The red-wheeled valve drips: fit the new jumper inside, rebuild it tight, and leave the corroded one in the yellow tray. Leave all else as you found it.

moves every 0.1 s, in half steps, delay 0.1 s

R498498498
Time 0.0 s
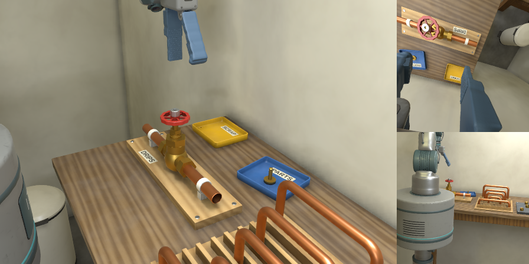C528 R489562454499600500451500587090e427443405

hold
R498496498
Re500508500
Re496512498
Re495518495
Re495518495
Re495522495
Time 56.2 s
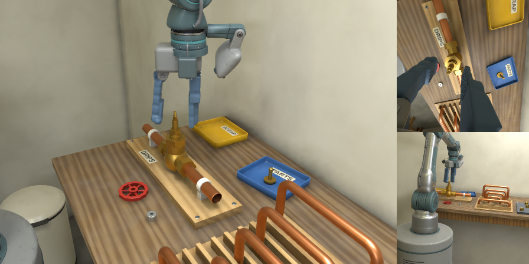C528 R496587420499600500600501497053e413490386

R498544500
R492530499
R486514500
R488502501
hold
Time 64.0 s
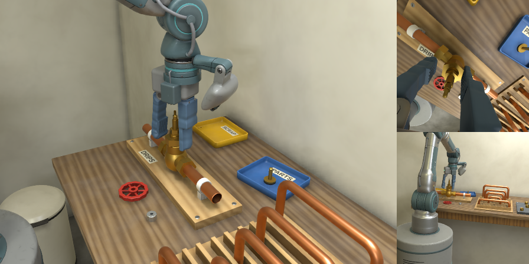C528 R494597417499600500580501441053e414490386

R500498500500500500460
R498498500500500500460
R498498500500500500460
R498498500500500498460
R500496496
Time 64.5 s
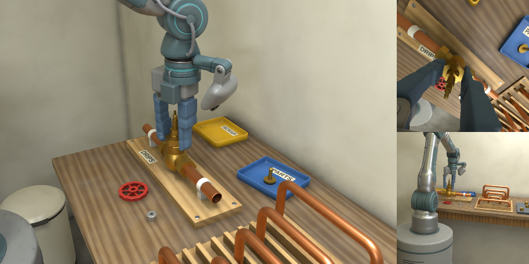C528 R493597418499600500581501441037e414490386

hold
R502496502500474500500
R505496511500426500500
R504496519500388500500
R502496520500374500500
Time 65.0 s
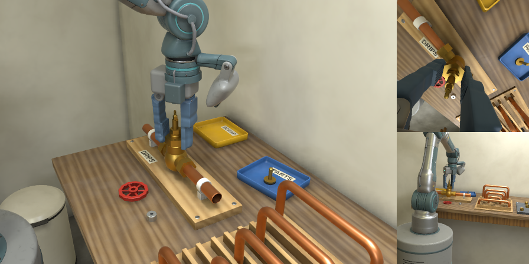C528 R494597419499600500595501468037e414491386

R498496520500374500500
R492496519500374500500
R488496517500376500500
R484496514500376500500
R481496510500374500500
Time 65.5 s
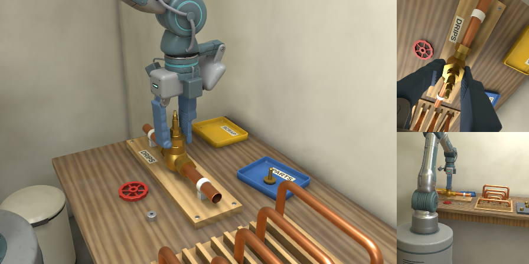C528 R493596424500600500572500570037e415491388

R477496505500374500500
R476496501500374500500
R476496495498376500500
R477496489498376500500
R480496486498374500500
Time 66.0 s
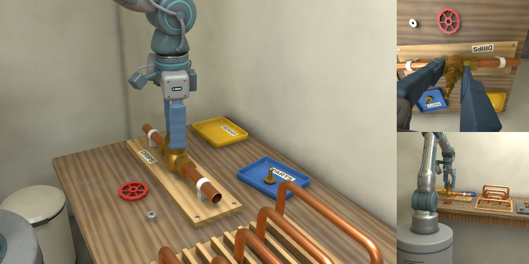C528 R488596425500600501471499596037e411490387

R482498482498374500500
R486498478498374500500
R491498475496376498500
R497498473496376498500
R501498474498376498500
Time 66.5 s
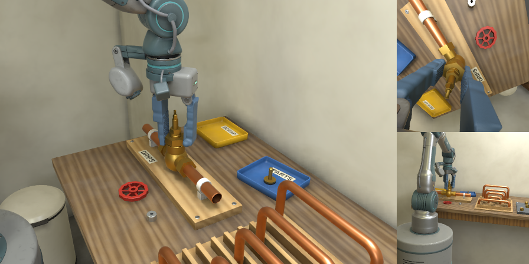C528 R485596422499600501402499518037e408489385

R507498475498376498500
R513498475498376496500
R517498478498376496500
R520498482498374496500
R522498486498376496500
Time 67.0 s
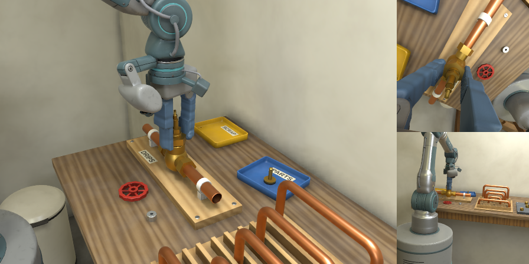C528 R486596417498600501438499421037e408489384

R517498492500402496500
R511498495500448496500
hold
hold
hold
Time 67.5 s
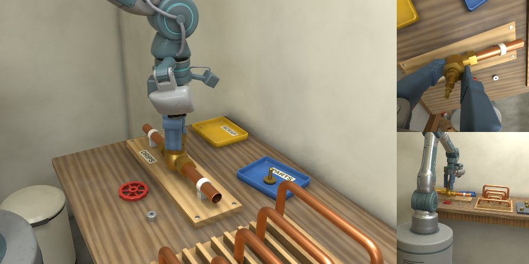C528 R489596416498600500490500401037e410490385

R502498498500500496516
hold
hold
hold
R495496495500512498500
R487496490500530500500
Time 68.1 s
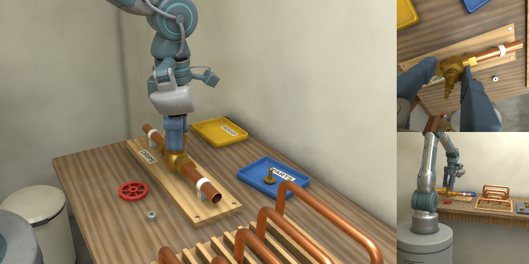C528 R489596416500600500489500401053e410489384

R481496494502560500500
R477498503502594500500
R476496513500618500500
R480498520500626500500
R485498524500626500500
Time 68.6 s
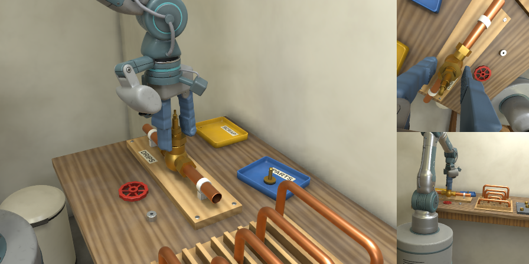C528 R485596416500600500427500432053e406489383

R491498527502628500500
R497498528502628502500
R503498527502628502500
R509498525502626502500
R516498522500626500500
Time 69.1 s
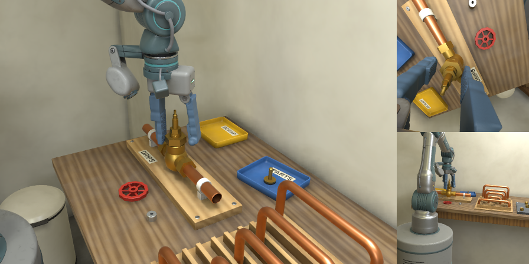C528 R484596423499600500406499535053e407489385

R520496518500628500500
R523498513500628500500
R525498507502628498500
R526498499502628498500
R525498493502628500500
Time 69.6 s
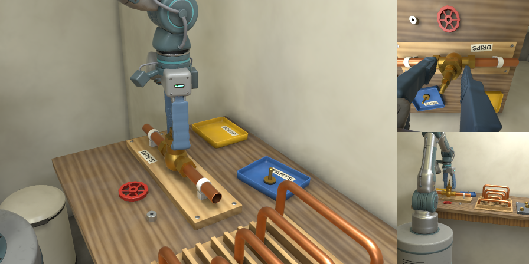C528 R490596427500600500489500599053e412490388

R523498489500626500500
R520498484500626500500
R516498480500626500500
R511496473500628498500
R507498473500628498500
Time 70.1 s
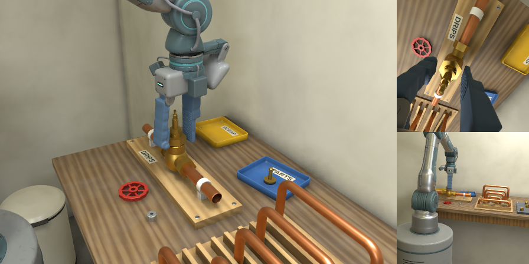C528 R495596423499600500584501554053e416491388

R499498472500628500500
R495498473500626500500
R490498481500610500500
R485498492500584500500
R484500498500552500500
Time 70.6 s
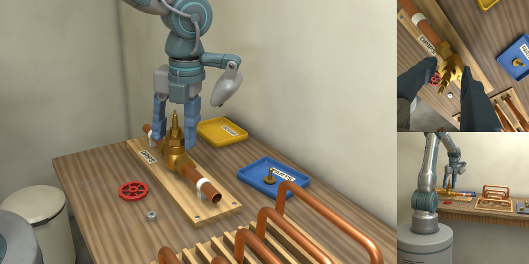C528 R495596417500600501589501455053e415491386

R490498501500524500500
hold
hold
hold
R498498500500500500460
R498498500500500500460
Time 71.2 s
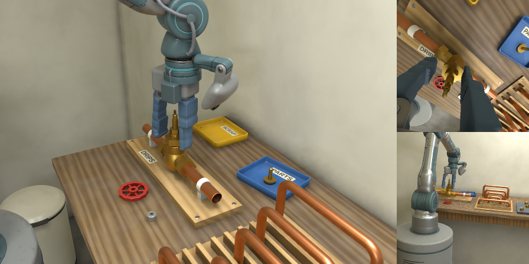C528 R494596417499600501581501441053e414490386

R498498500500500500460
R500498498498500498461
R500498498498492498500
R503498506500452498500
R506498515500406500500
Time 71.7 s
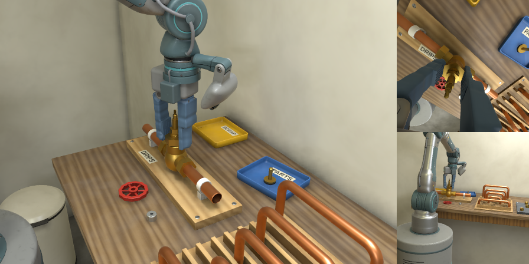C528 R493596418500600500581500442037e413490386

R504498521500378500500
R499498522500374500500
R494498519500374500500
R490498519500374500500
R486498516500374500500
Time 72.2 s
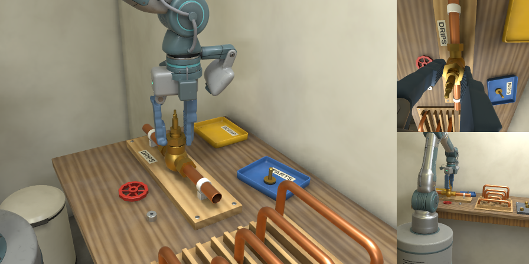C528 R494596422500600500595500533037e415491387

R482498512500374500500
R479498508500376500500
R477498503500376500500
R476498497500374500500
R477498493498374500500
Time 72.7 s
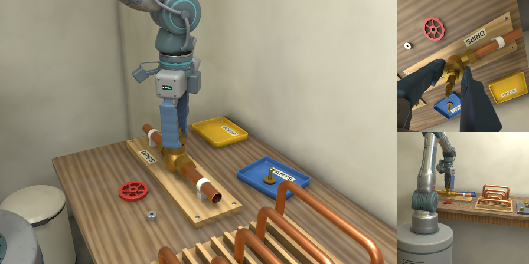C528 R490596425500600501515499599037e412490387

R479498488498374500500
R482498484498376500500
R484498480498376500500
R489498477498376500500
R493498475498374498500
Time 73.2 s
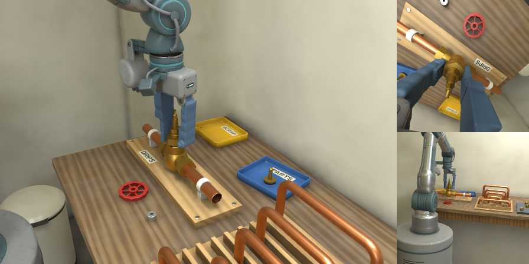C528 R486596423499600501419499559037e409489386

R499498474496374498500
R505498474498376498500
R509498475498376496500
R515498478498376496500
R518498480498376496500
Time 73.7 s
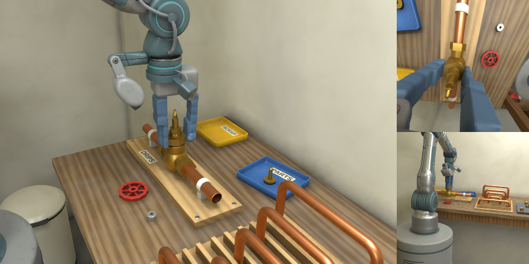C528 R485596419498600501411499455037e408489384

R520498484498376496500
R519498490500384496500
R515498494500424496500
R508498497500468496500
hold
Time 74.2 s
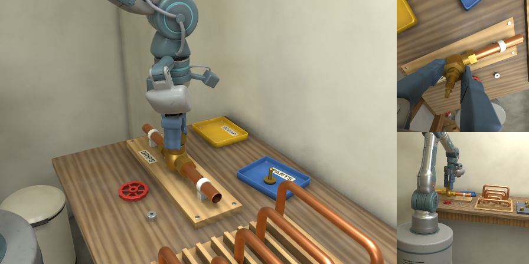C528 R489596416498600500487499401037e410489385

R502498498
hold
R502498498500502496516
hold
hold
hold
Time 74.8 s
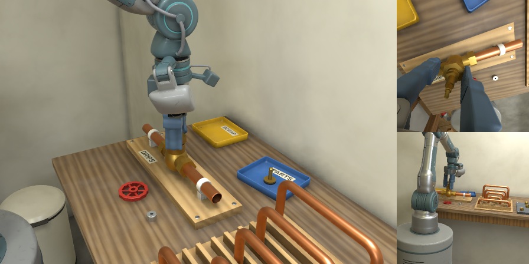C528 R489596416499600500489500401054e410489384

R495498495502510498500
R487496490502528500500
R481496494500560500500
R477496503500594500500
R478498516500616500500
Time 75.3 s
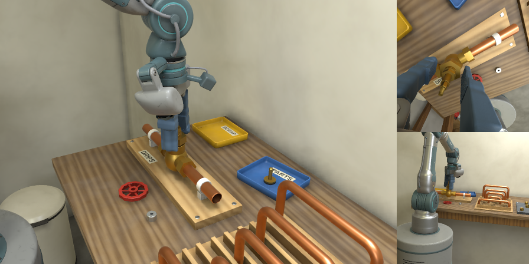C528 R487596415500600500462500408053e408489383

R480498520500626500500
R485498524500628500500
R491498527502628500500
R497498528502628500500
R503498527502628502500
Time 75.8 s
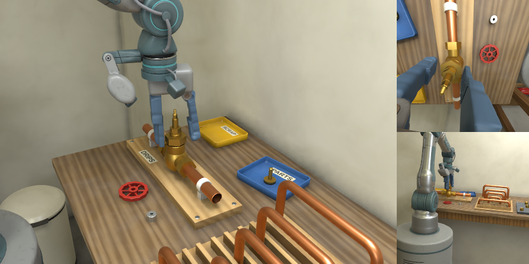C528 R483596420500600500400500491053e406489384

R509498525502626502500
R516498522502626500500
R520496516500628500500
R523498511500628500500
R525498507502628500500
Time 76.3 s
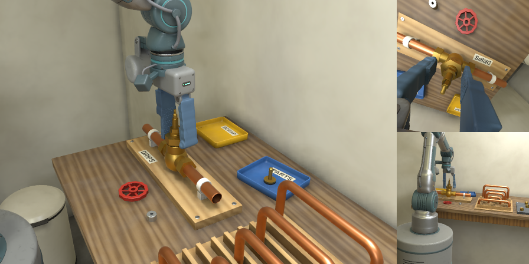C528 R487595426500600500448500585053e410490387

R524498501502628500500
R525496495502628500500
R523498489500626500500
R522498482500626498500
R517498478500626498500
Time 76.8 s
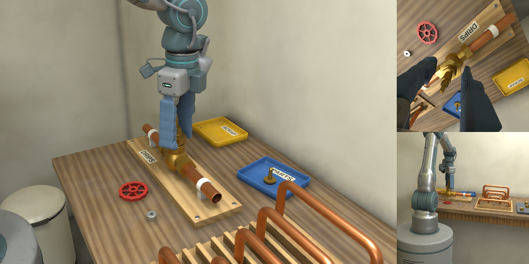C528 R494596425499600500553500585053e415491388

R511496475500628500500
R505498472500628500500
R501498472500626500500
R495498473500626500500
R488498480500612500500
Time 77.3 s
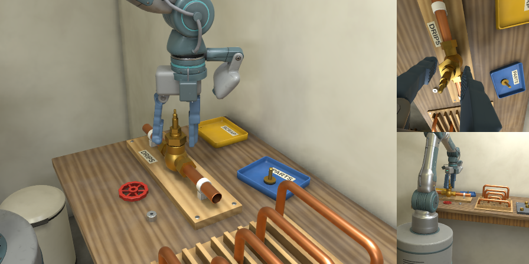C528 R496596419499600501600501491053e416491387

R483500492500586500500
R484500498498552500500
R490498501498524500500
hold
hold
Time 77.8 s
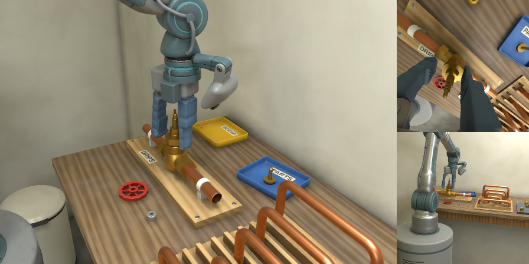C528 R494596417500600500580500440053e413490386

hold
R498498500500498500460
R498498500500498500460
R498498500500500500460
R498498500500500500460
R502498498500500498462
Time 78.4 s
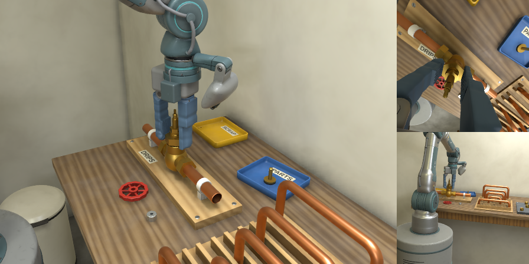C528 R493596418499600500581501441037e413490386

hold
R504498502500474500500
R507498513500428500500
R506498519500390498500
R501498522502376498500
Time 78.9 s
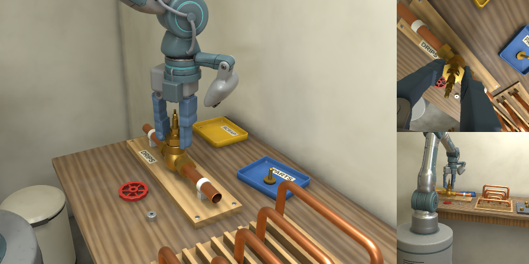C528 R494596418499600500591500459037e414491386

R497498522502374500500
R491498521502372500500
R488498519502374500500
R482498516500374500500
R479498512500374500500
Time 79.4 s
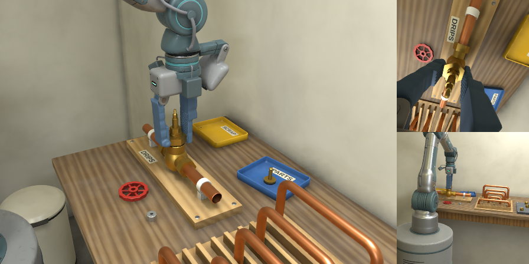C528 R493596423500600500579500561037e414491388

R477498505500374500500
R476498501500376500500
R476498495500376500500
R477498491498376500500
R480498486498376500500
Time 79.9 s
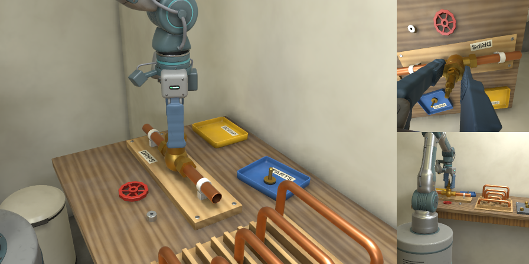C528 R489596425500600501482499598037e411490387

R482498482498374500500
R486498478498374500500
R491498475498376498500
R497498473498376498500
R501498474498376498500
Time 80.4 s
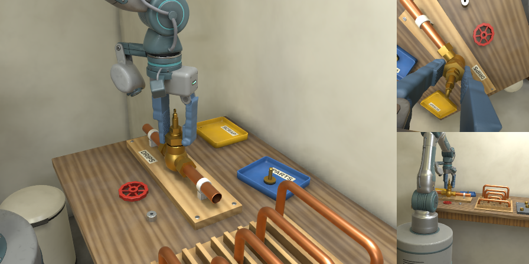C528 R485596422499600501404499529037e408489385

R507498475498376498500
R511498477498376498500
R516498480498376498500
R518498482498376498500
R520498488500376496500
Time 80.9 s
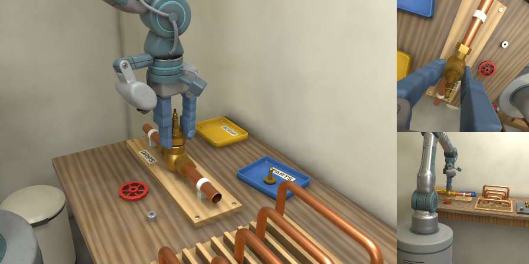C528 R486596417499600500430499429037e408489384

R517498492500402496500
R511498495500448496500
hold
hold
R502498498500500498500
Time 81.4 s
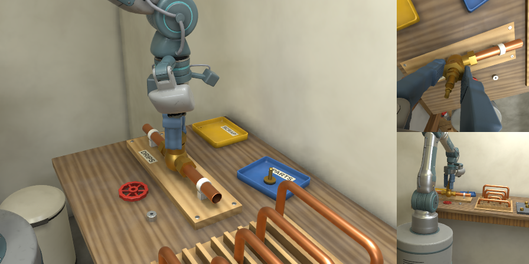C528 R489596416499600500489500401037e410489384

hold
hold
R500498498500502498516
hold
hold
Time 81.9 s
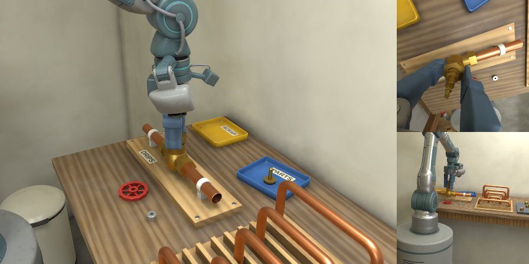C528 R489596416499600500490500400037e410489384

hold
R498498498500504498500
R491496493500520498500
R483496490500542500500
R478496497500578500500
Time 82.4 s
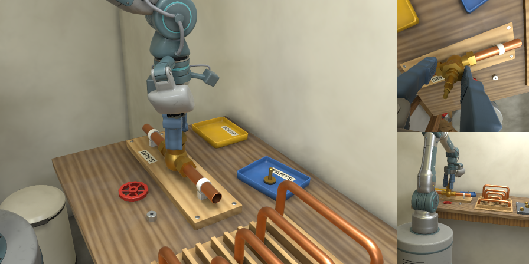C528 R489596415500600500485500401053e409489384

R477496509502608500500
R480498520502624500500
R481498524500626500500
R489498527500626502500
R495498528502628502500
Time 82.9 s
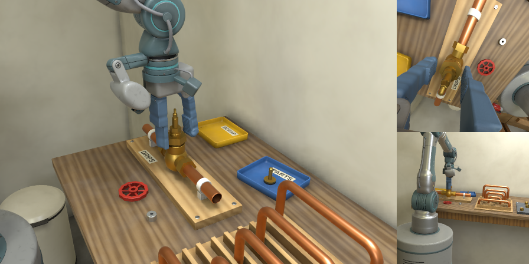C528 R484595417500600501420500440053e405489383

R501498526502628500500
R505498525500628500500
R511498523500626500500
R518498520502626500500
R522498515502628500500
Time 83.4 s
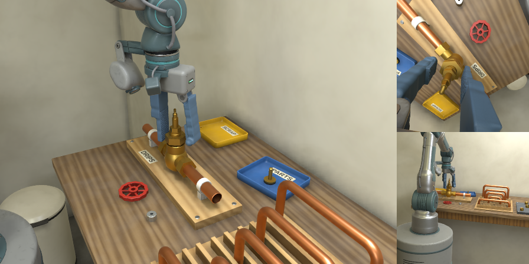C528 R485595424500600500416500554053e408489386

R523496509502628500500
R526498503502628500500
R527498497500628500500
R525498491500628500500
R522496486500626498500
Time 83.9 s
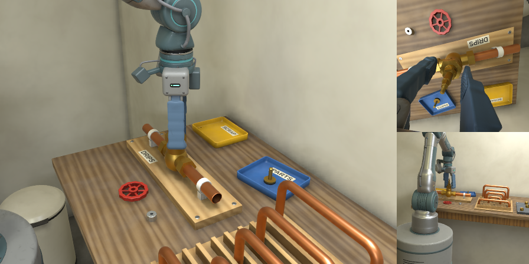C528 R491595426499600500512500599053e414491388

R516498482500626498500
R515498478500626500500
R509498473500628500500
R505498472500628498500
R497498473500628498500
